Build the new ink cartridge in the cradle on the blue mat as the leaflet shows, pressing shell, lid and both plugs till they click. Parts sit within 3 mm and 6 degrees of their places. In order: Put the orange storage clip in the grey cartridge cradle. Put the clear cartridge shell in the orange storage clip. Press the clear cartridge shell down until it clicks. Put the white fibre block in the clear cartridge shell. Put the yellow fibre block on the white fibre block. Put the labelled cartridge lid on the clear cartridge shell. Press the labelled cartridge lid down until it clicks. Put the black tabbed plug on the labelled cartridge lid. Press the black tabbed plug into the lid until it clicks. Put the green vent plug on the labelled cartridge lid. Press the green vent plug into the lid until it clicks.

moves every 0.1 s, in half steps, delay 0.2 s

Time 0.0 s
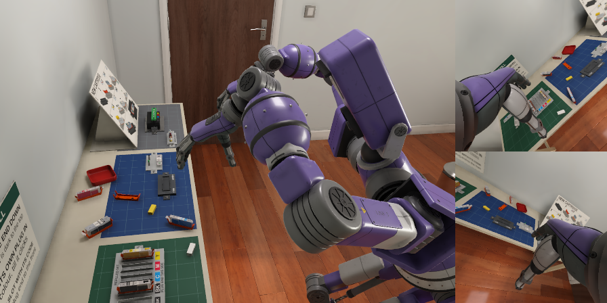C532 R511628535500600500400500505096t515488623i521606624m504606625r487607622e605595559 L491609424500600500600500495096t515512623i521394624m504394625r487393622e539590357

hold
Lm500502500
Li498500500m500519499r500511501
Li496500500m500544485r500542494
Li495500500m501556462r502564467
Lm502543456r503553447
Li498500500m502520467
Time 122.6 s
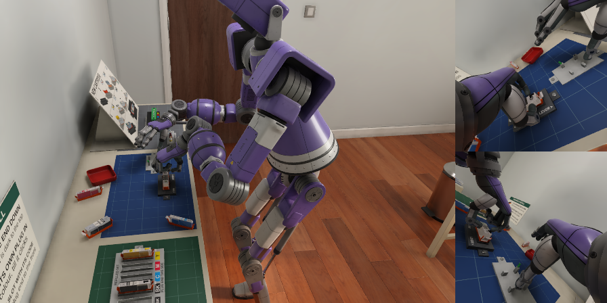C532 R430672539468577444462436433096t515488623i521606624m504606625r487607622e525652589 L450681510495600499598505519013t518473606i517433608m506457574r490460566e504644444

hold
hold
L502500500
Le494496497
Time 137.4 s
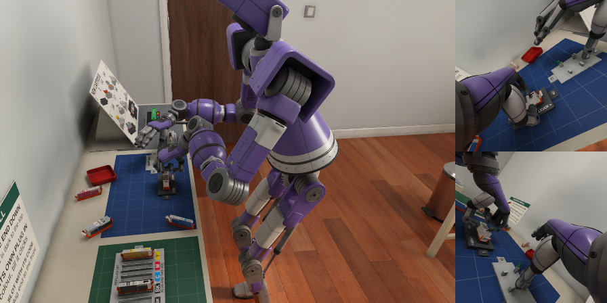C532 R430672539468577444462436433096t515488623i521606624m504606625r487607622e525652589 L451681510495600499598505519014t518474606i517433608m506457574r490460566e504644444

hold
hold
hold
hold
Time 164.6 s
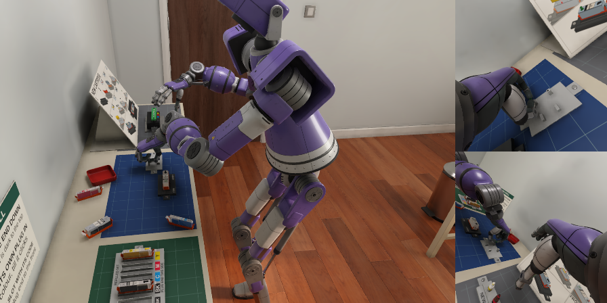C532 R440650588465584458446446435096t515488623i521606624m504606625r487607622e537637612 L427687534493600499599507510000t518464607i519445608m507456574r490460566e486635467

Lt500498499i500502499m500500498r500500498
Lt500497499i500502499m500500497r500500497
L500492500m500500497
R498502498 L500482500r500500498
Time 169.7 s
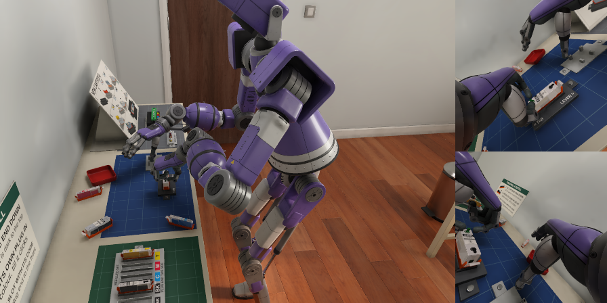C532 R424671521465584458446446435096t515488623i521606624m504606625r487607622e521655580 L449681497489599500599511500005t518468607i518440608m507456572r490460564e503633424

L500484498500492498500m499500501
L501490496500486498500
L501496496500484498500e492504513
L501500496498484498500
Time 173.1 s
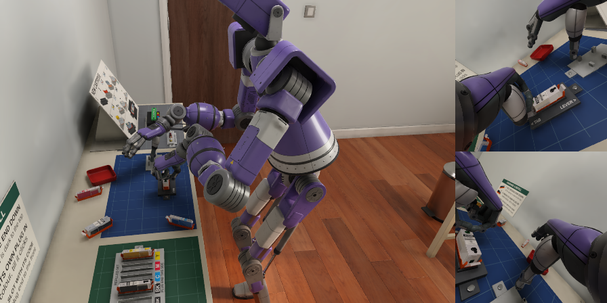C532 R425671521465584458446446435096t515488623i521606624m504606625r487607622e521655580 L450681497491600500598509517000t517460603i520450605m506456564r490458557e503636429

Lr500498499
Lr500499500
hold
hold
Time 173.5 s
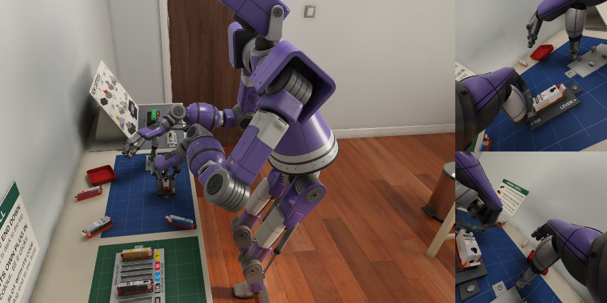C532 R425671521465584458446446435096t515488623i521606624m504606625r487607622e521655580 L449681497491600500598509517000t517460603i520450605m506455563r490457556e503636429

L503514496t502489496i502510495m500500501
L503500496t501501501i500497500m500502503r500502504
R501496508 L501488496t500514504i497482502m500500506r500501505e492492499
R505488519 L501478496t500521503i497476502m500501507r500503508e489488496
R510480536 L499460494r500502507
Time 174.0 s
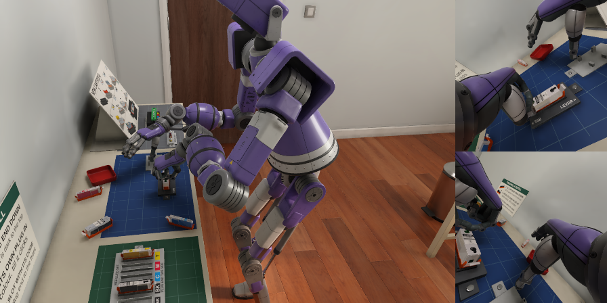C532 R424671521465584458446446435096t515488623i521606624m504606625r487607622e521655581 L450680497492600499598508517000t517462604i519445606m506457566r490458559e502635429

R512476551e515490531 L500448490m500500506r500501505
R515470564 L496442477
R518466570 L496446463
R517468564 L496456455m500500501
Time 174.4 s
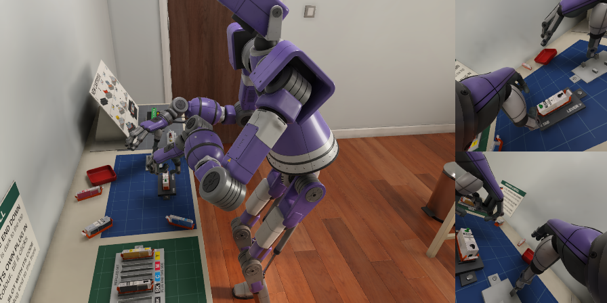C532 R427665531465584458446445436096t515488623i521606624m504606625r487607622e524653587 L449669494492600499598508517024t517480607i517426608m506456573r490460566e500632426

R513472555 L496466455
R510480538 L496478465
R506488523 L496488477
R502496513 L498494487
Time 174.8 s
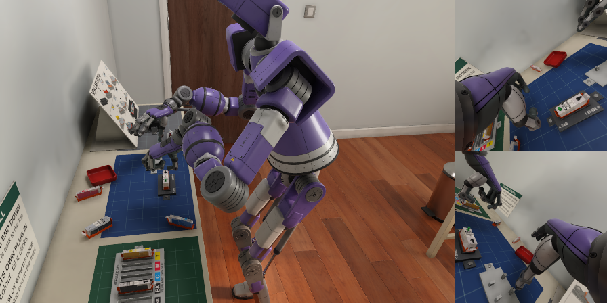C532 R430659543465584458446445435096t515488623i521606624m504606625r487607622e527649596 L449662485492600499598508517024t517480607i517425608m506456574r490460566e502627419

hold
hold
hold
hold
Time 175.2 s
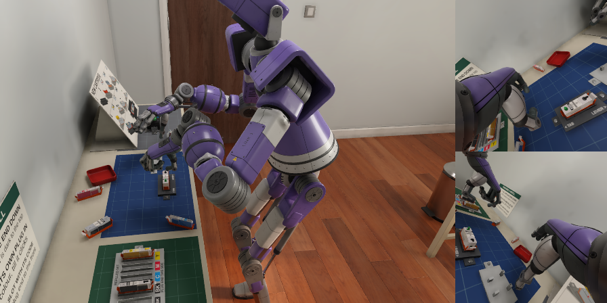C532 R430659545465584458446446435096t515488623i521606624m504606625r487607622e528648597 L448661483492600499598508517024t517480607i517425608m506456574r490460566e502626417

hold
hold
hold
hold
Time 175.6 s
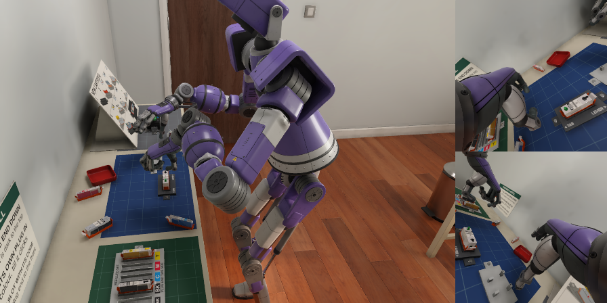C532 R430659545465584458446446435096t515488623i521606624m504606625r487607622e527648597 L448661484492600499598508517024t517480607i517425608m506456574r490460566e502626417

hold
hold
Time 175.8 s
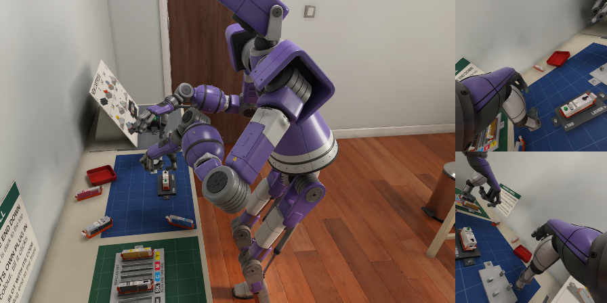C532 R430659545465584458446446435096t515488623i521606624m504606625r487607622e527648597 L448661484492600499598508517024t517480607i517425608m506456574r490460566e502626417

hold
hold
hold
hold
hold
hold
hold
hold
hold
hold
hold
L500500500500500502500
done
